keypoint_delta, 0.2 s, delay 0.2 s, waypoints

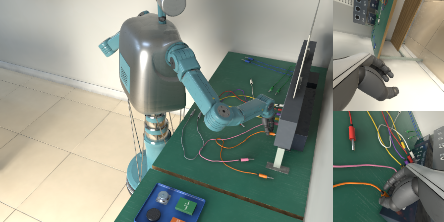R 466 1069 1167, 14 95 -29, 45 19 87, 18, tips 15 30 124, 20 63 125, 4 62 124. L -145 1006 2016, 19 85 50, -94 1 35, 25, tips 15 -27 124, 21 -66 125, 4 -67 125. Base. Camera 1114, -3 62 79, 100 4 0

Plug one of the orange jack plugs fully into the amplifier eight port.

R449511504564487504567476514t500501500i500501500m500501500 L500501501505500499497500502t500500500i500499500m500499500 B500500500
